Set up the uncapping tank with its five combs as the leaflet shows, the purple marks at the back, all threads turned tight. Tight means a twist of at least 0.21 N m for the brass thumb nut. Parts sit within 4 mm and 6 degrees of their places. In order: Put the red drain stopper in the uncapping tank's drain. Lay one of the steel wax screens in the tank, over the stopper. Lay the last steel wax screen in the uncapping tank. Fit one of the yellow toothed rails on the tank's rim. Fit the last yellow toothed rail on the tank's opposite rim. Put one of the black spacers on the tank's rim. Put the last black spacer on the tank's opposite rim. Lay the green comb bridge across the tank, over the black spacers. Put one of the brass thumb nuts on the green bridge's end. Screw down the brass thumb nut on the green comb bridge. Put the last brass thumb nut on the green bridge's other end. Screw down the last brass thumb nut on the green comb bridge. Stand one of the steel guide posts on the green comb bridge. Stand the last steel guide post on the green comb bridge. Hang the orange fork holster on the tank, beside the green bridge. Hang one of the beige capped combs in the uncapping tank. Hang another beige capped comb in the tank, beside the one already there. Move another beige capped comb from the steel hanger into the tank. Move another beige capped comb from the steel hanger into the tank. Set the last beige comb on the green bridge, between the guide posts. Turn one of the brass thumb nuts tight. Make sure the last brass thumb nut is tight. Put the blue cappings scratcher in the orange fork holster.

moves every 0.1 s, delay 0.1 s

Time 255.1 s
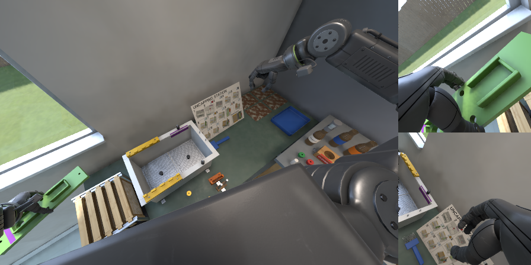C557 R556580350500600500418500558028t512519604i520559605m505559605r492534556l482533550e622550284 L366633260503600498582496442066t513498604i520419606m505419605r491464547l481465543e381524204 E481557

B476486562
B480489552
L500499501 B485491540
B490494527
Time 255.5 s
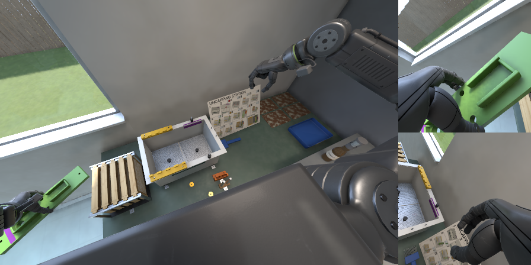C557 R555580351500600500418500558028t512519604i520559605m505559605r492534556l482533550e622550284 L366632260503600498582497442066t512498604i520419606m505419605r491464547l481465543e380524207 E481557

B495497513
hold
hold
hold
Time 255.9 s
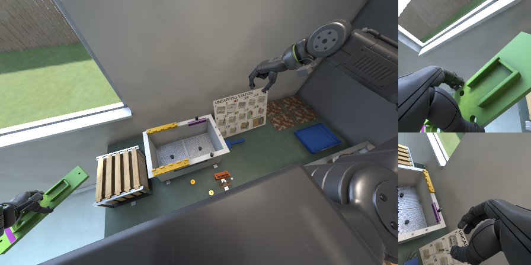C557 R556580350500600500418500558028t512519604i520559605m505559605r492534556l482533550e622550282 L366632260503600498582497442066t512498604i520419606m505419605r491464547l481465543e379524208 E481557

hold
Lt499478499i500510501m501512499
hold
hold
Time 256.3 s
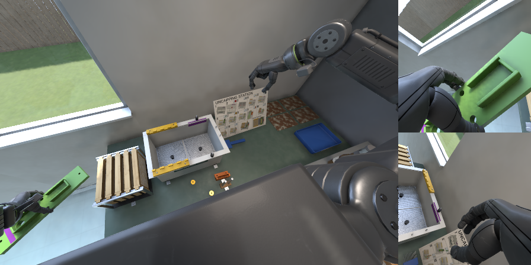C557 R556580350500600500418500558028t512519604i520559605m505559605r492534556l482533550e622550282 L366633260503600498582497442066t512498604i520419606m505419605r491464547l481465543e380524208 E481557

hold
hold
Lt502478499m499512499e500505491
Le500512481
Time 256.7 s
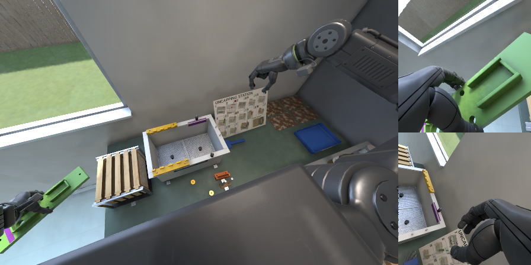C558 R556580350500600500418500558028t512519604i520559605m505559605r492534556l482533550e622550282 L366633260503600498582496442066t511499604i520419606m506419605r491464547l481465543e380524207 E481557

Le500517475
Le500518475
Lt503477499e501518477
Le501517480
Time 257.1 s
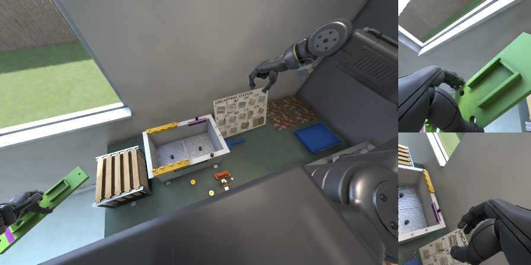C557 R556580350500600500418500558028t512519604i520559605m505559605r492534556l482533550e622550282 L366632260503600498582497442066t512499604i520419606m505419605r491464547l481465543e380530199 E481557

Le502517481
Le502515484
Le503516484
Le503514486
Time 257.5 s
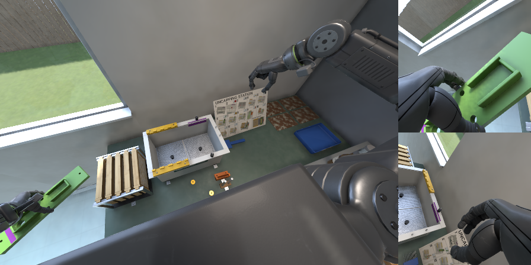C558 R556580350500600500418500558028t512519604i520559605m505559605r492534556l482533550e622550282 L366633260503600498582496442066t513499604i520419606m505419605r491464547l481465543e380536192 E481557

hold
hold
hold
hold
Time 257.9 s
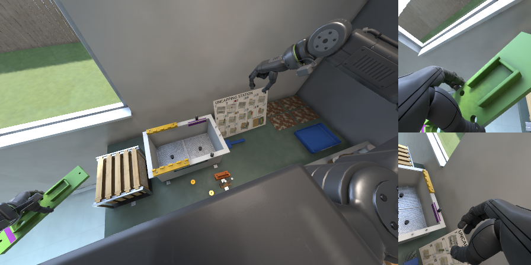C557 R556580350500600500418500558028t512519604i520559605m505559605r492534556l482533550e622550283 L366633260503600498582496442066t513499604i520419606m505419605r491464547l481465543e381538190 E481557

hold
hold
L509499503500503500500
L518500509500508500500t500477499
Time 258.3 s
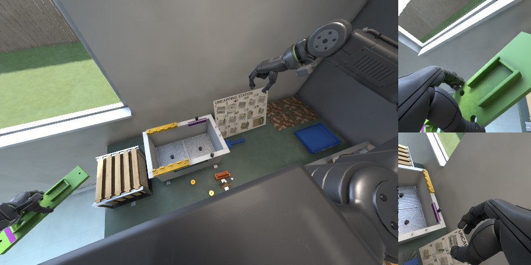C557 R556580350500600500418500558028t512519604i520559605m505559605r492534556l482533550e622550282 L367632260503600498581496442066t513499604i520419606m505419605r491464547l481465543e381539190 E481557

L531501518500513500500
L541502525500518500500
L549503529500521500500
L552503530501522500500
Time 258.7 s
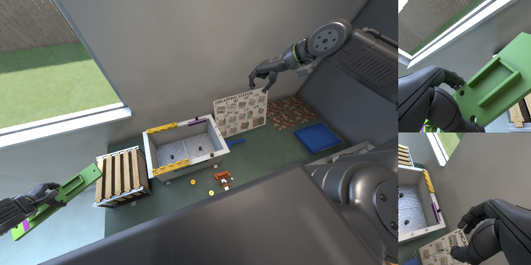C557 R556580350500600500418500558028t512519604i520559605m505559605r492534556l482533550e622550282 L380634269502600497568496427066t513499604i520419606m505419605r491464547l481465543e379544193 E481557

L552503530501522500500
L552503530501522500500
L552503530500523500500
L552503531500523500500
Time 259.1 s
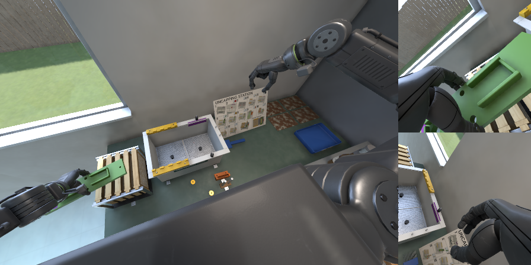C557 R556580350500600500418500558028t512519604i520559605m505559605r492534556l482533550e622550282 L398635280501600497545497411066t513499604i520419606m505419605r491464547l481465543e377556200 E481557

L552503531500523500500
L552503531501522500500
L552503531501522500500
L552503530501522500500
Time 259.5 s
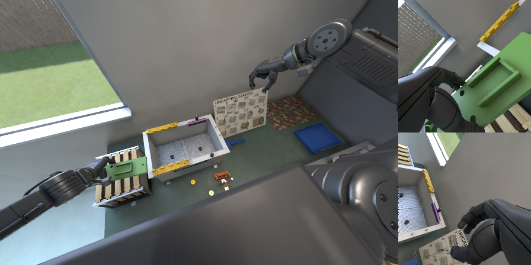C558 R556580350500600500418500558028t512519604i520559605m505559605r492534556l482533550e622550282 L417637291499600497519497402066t513499604i520419606m505419605r491464547l481465543e378571211 E481557

L552503530500523500500e510533541
L551503530500523500500e513529544
L552503530500523499500e515526545
L551503530501522499500e519524546
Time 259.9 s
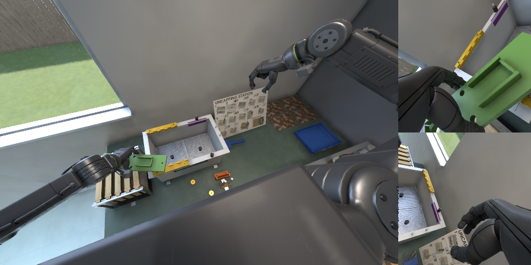C558 R556580350500600500418500558028t512519604i520559605m505559605r492534556l482533550e622550282 L435638303498600496490496401066t513499604i520419606m505419605r491464547l481465543e382583226 E481557

L551503530501522500500e521520547
L551503530501522500500
L552503529500522500500
L552503529500522500500
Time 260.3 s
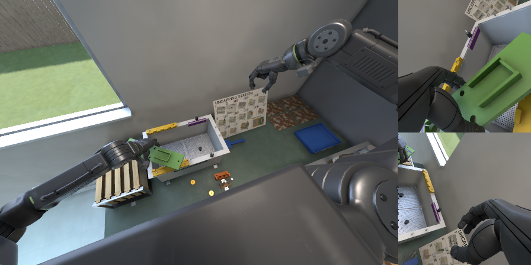C558 R556580350500600500418500558028t512519604i520559605m505559605r492534556l482533550e622550282 L454640314497600497463496407066t513499604i520419606m505419605r491464547l481465543e390590243 E481557

L551502530501522500500
L551502530501522499500
L550502530501522499500
L550503530500522500500
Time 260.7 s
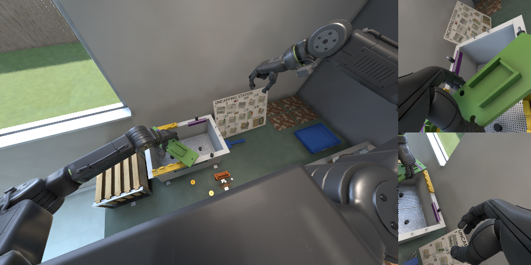C558 R556580350500600500418500558028t512519604i520559605m505559605r492534556l482533550e622550281 L472642325496600498439496421066t513499604i520419606m505419605r491464547l481465543e402592260 E481557

L550503530500522500500
L551503530501523500500e545492543
L551502530501522499500e549490540
L550502530501522499500
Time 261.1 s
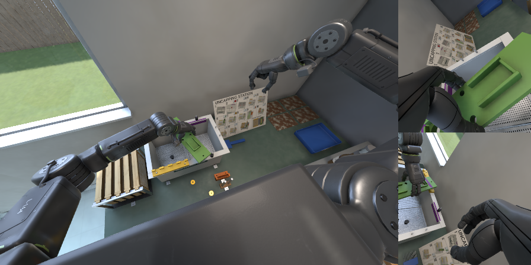C558 R556580350500600500418500558028t512519604i520559605m505559605r492534556l482533550e622550281 L491643337495600499419496441066t513499604i520419606m505419605r491464547l481465543e418590275 E481557

L548502529501521499500
L544504526501520500500e562489526
L531508518501514500500e549490518
L517512509e532495509
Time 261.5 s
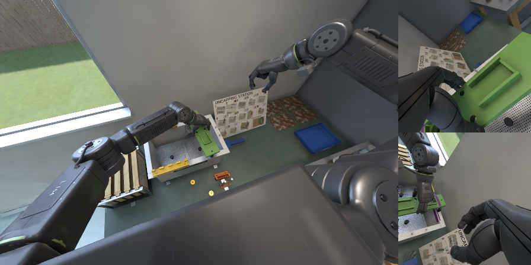C558 R555580350500600500418500558028t512519604i520559605m505559605r492534556l482533550e621550281 L506645347495600500407496463066t512499604i520419606m505419605r491464547l481465543e438586285 E481557

L504511502
L499505499
hold
hold
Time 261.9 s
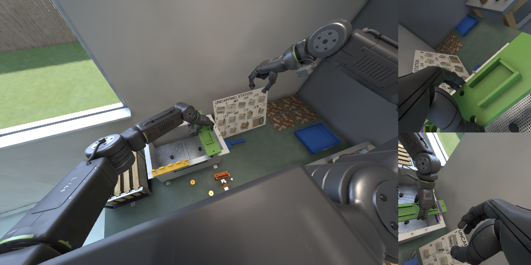C558 R555580350500600500418500558028t512519604i520559605m505559605r492534556l482533550e622550281 L508648348496600501407496464066t513499604i520419606m505419605r491464547l481465543e441587285 E481557

hold
L499499499500502500500
L498499499499503499500
hold
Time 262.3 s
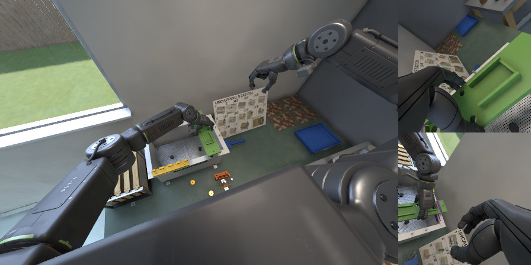C558 R555580350500600500418500558028t512519604i520559605m505559605r492534556l482533550e621550281 L508649348496600500406496466066t513499604i520419606m505419605r491464547l481465543e441587285 E481557

hold
hold
hold
hold
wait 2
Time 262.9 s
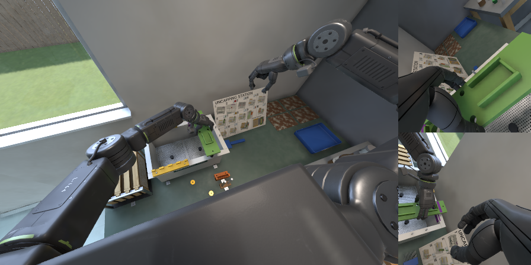C558 R555580350500600500418500558028t512519604i520559605m505559605r492534556l482533550e622550281 L507649348496600500406497467066t513499604i520419606m505419605r491464547l481465543e442587285 E481557

L498498498
hold
hold
hold
hold
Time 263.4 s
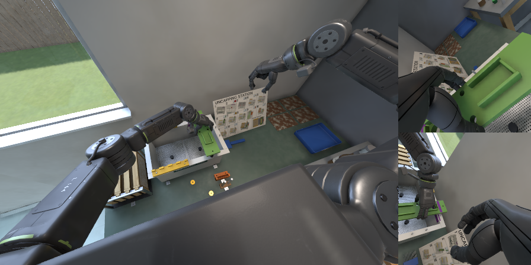C558 R555580350500600500418500558028t512519604i520559605m505559605r492534556l482533550e622550281 L507649348496600500406497467066t513499604i520419606m505419605r491464547l481465543e441587285 E481557

L499499498500501501500
L499499497
L499500497
L500502498499501500500
L500504498
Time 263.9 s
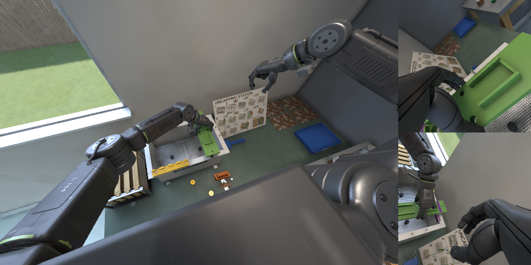C558 R555580350500600500418500558028t512519604i520559605m505559605r492534556l482533550e622550281 L507649348496600499405496468066t513499604i520419606m505419605r491464547l481465543e442587285 E481557

L500505498
L499505498
L499505498
L499506498t502477499
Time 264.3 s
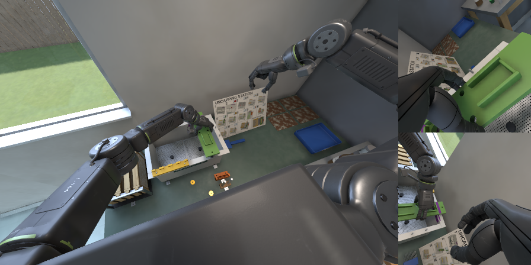C558 R555580350500600500418500558028t512519604i520559605m505559605r492534556l482533550e622550281 L507651347496600499405495468066t512499604i520419606m505419605r491464547l481465543e443588285 E481557

L499505498501500500500
L499507498
L499499499500500500500
L499498499
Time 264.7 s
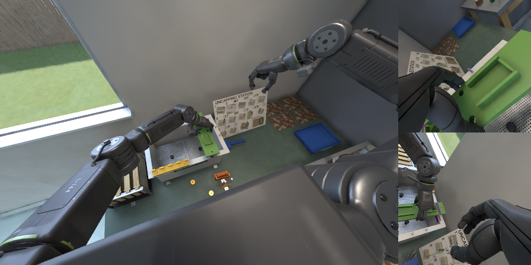C557 R555580350500600500418500558028t512519604i520559605m505559605r492534556l482533550e622550282 L507652348496600499405496468066t512499604i520419606m505420605r491464547l481465543e444588286 E481557

hold
hold
hold
hold
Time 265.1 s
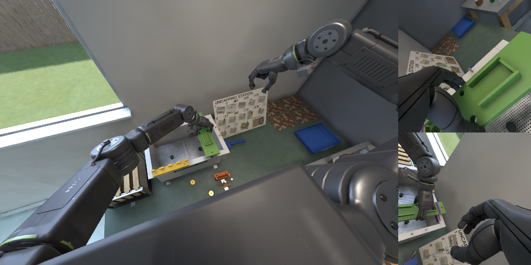C558 R555580350500600500418500558028t512519604i520559605m505559605r492534556l482533550e622550281 L507652348496600499405496468066t513499604i520419606m505420605r491464547l481465543e444588285 E481557

hold
L499497498
L499496498
hold
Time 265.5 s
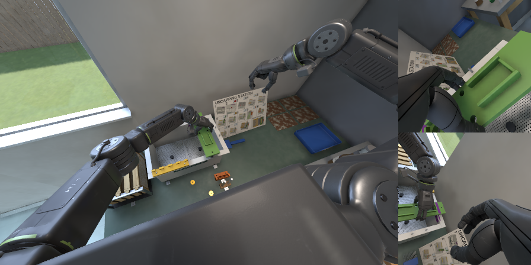C558 R555580350500600500418500558028t512519604i520559605m505559605r492534556l482533550e622550281 L507651348496600499405496468066t513499604i520419606m505420605r491464547l481465543e443588285 E481557

hold
L500500497
L500503497501499500500
L500505498
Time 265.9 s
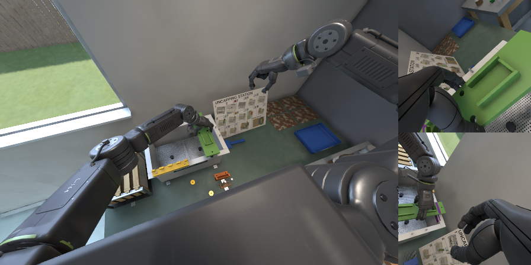C558 R555580350500600500418500558028t512519604i520559605m505559605r492534556l482533550e622550281 L507652347496600499405496468066t513499604i520419606m505419605r491464547l481465543e443588285 E481557

L500506498501500501500
L500506498
L499506498
L499505498501500500500
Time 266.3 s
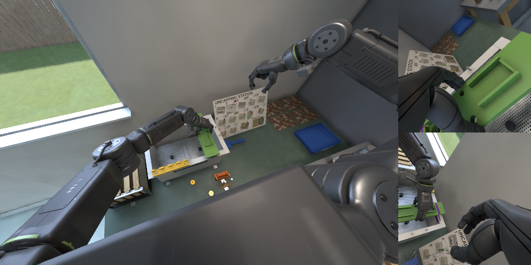C558 R555580350500600500418500558028t512519604i520559605m505559605r492534556l482533550e622550281 L507654348495600500405495468066t513499604i520419606m505419605r491464547l481465543e445589284 E481557

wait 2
L499500498t500480499i499509501m500510500
Lt500491500i500504500m500505500
Lt500501500i501500500m500499500
Lt500501500i500499500
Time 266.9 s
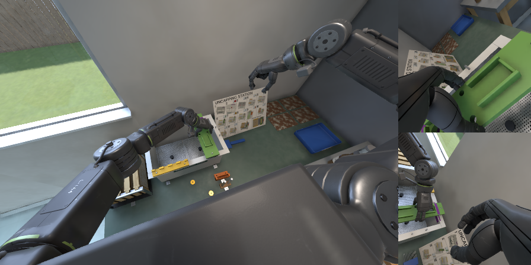C558 R555580350500600500418500558028t512519604i520559605m505559605r492534556l482533550e622550281 L507655348495600501405496468069t513500604i520418605m505418605r491464547l481465543e445589284 E481557

Lt500502500i500498500m500499500
Lt500502500i500498500m500498500
Lt500503500i500497500m500496500
Lt500507499i500495499m500494500r500501503l500501503
Lt500506500i500497500m500497501
Lt500503500i499500500r500502506l501502505
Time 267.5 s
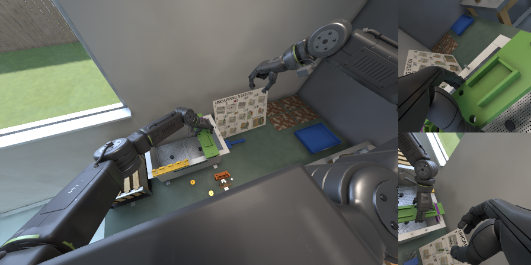C558 R555580350500600500418500558028t512519604i520559605m505559605r492534556l482533550e622550281 L507655348495600501405495468080t513508604i520412605m505412605r491465549l481466545e445590284 E481557

Li500502500r500501503l501500503
Lm500501500l500500503
Lr500500502l500500501
L499493498i500498499l500500501
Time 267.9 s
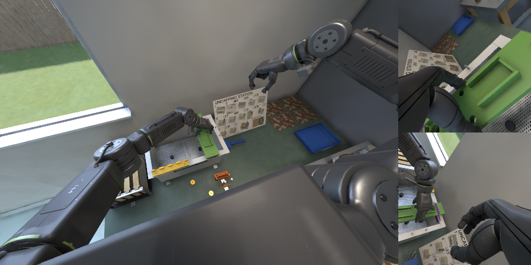C558 R555580350500600500418500558028t512519604i520559605m505559605r492534556l482533550e621550281 L507655348495600501405495468080t513508604i520416606m505413605r491466553l481467548e445589284 E481557

L499484498t500498501i500496499r500500503l501501502
L501476490500499500500t500491501i500497499m500506500
L503473478500497500500t500486500m500512500
L506475462500495499500t500489500m500512500
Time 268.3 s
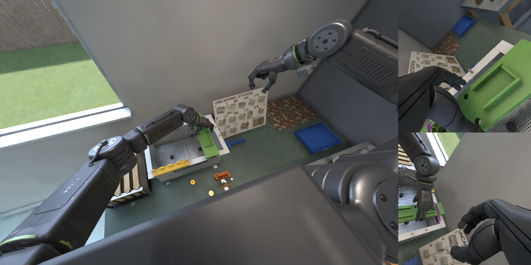C558 R555580350500600500418500558028t512519604i520559605m505559605r492534556l482533550e622550281 L508649345495600501406495467070t513499605i520413605m505419605r491466555l482468550e439588284 E481557

L508478449500493499500t500491499m500512500e464498492
L509483440500492499500m500510500e468502489
L510488437500491499500t500494500m500505500e475507487
L511494436499491499500t500497500i500502501m500500499
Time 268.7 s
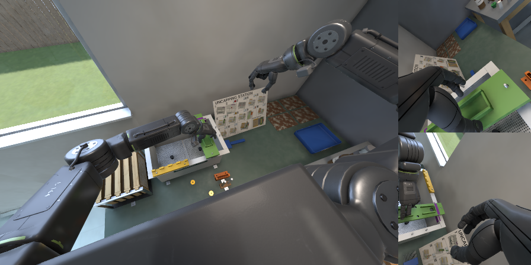C558 R555580350500600500418500558028t512519604i520559605m505559605r492534556l482533550e622550281 L511642326495600501409496458055t513490604i520413605m505432605r491466555l482468550e427588281 E481557

L511499436499491499500t500492499i500506501m500502499r500500499l500499499
L511509439499491499500t500498500i500504500m500502500r501500500l500499500
L510521443500490498500i500508499
L508535452500490498500i500510500r500500501
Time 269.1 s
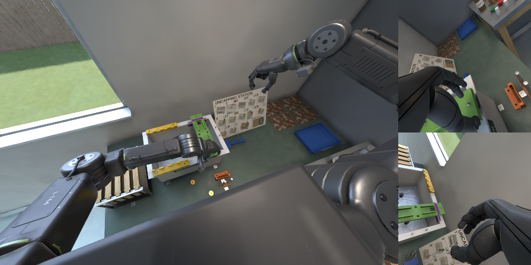C558 R555580350500600500418500558028t512519604i520559605m505559605r492534556l482533550e622550282 L515645305497600500415497447047t513486604i520420605m505434605r492466555l482467550e424597273 E481557

L506547462500490499500i500512500m500501500
L504555471500491499500t500499500i500501500l500501500
L504558476500491499500t500490499i500502500m500505499r500500498l500500499e512529469
L503559478500492499500t499500500i500503500m501500500r500500499l500501500
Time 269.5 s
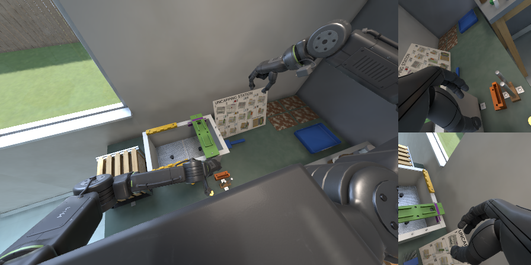C558 R555580350500600500418500558028t512519604i520559605m505559605r492534556l482533550e622550282 L517663293498600500422499437040t513484604i520427605m505435605r492466555l482467550e427610261 E481557

L503559478500492499500t500503500m500499500
L503559478500492499500i500504500r500500501
L503559477500491499500
L503557478501491500500t500501500i500503500e524519469
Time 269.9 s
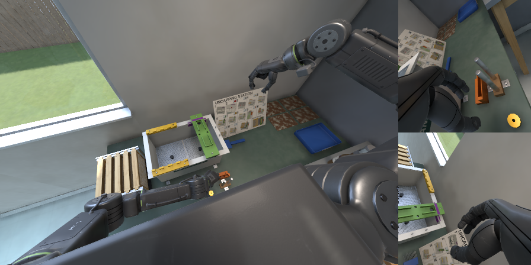C558 R555580350500600500418500558028t512519604i520559605m505559605r492534556l482533550e622550282 L519685286499600499429499430041t513487604i520432606m505435605r492466555l482468550e434618249 E481557

L502555480501492500500
L502545485501495500500
L500534491500497499500
L500520496
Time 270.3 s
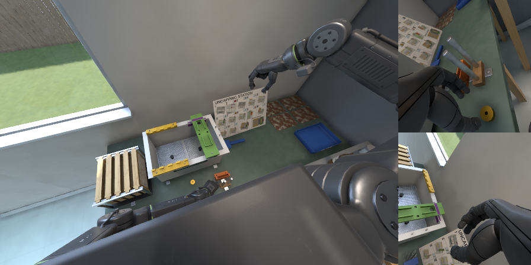C558 R555580350500600500418500558028t512519604i520559605m505559605r492534556l482533550e621550282 L520702281500600500434499425040t513487604i520434606m505434605r492466555l482468550e442623241 E481557

hold
hold
hold
hold
hold
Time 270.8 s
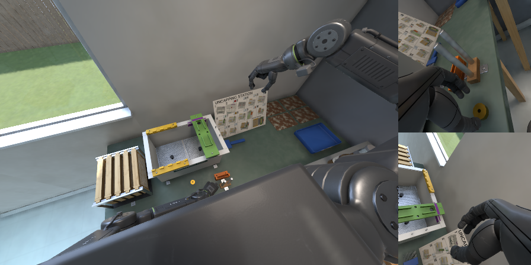C558 R555580350500600500418500558028t512519604i520559605m505559605r492534556l482533550e621550282 L520705280500600500435500424040t513487604i520434606m505434605r492466555l482468550e443623240 E481557

hold
L500500500
hold
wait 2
L499505500
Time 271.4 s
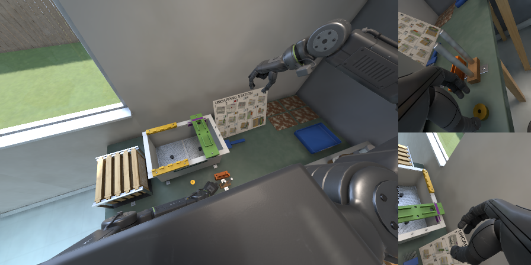C558 R555580350500600500418500558028t512519604i520559605m505559605r492534556l482533550e621550282 L520705281500600500435500424040t513487604i520434606m505434605r492466555l482468550e443623240 E481557

L499511499
L498517499
L498520498
L499519499501500500500
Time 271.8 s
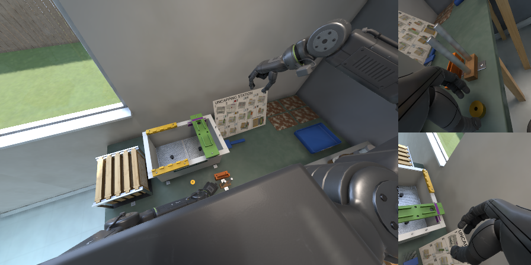C558 R555580350500600500418500558028t512519604i520559605m505559605r492534556l482533550e621550282 L520710281500600500435500424040t513487604i520434606m505434605r492466555l482468550e447624239 E481557

L499516499
L499509499
hold
hold
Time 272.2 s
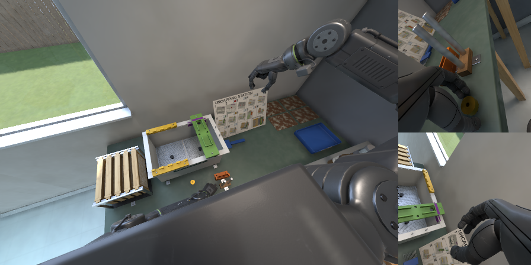C558 R555580350500600500418500558028t512519604i520559605m505559605r492534556l482533550e621550282 L519714281500600500435500424040t513487604i520434606m505434605r492466555l482468550e450624238 E481557

hold
Lt500495500i500505500m500505500
L500500499
Li500505500
Lt500496500i500506500m500504500
Li500506500m500504500
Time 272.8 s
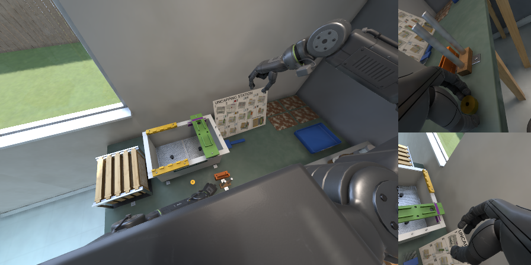C558 R555580350500600500418500558028t512519604i520559605m505559605r492534556l482533550e621550282 L519715281500600500435500424030t513483604i520440606m505439605r492466555l482468550e450624238 E481557

Lt500496500i500506500m500504500
Lt500496500i500506500m500504500
Lt500501500i500501499m500504500
Li500500499m500504500
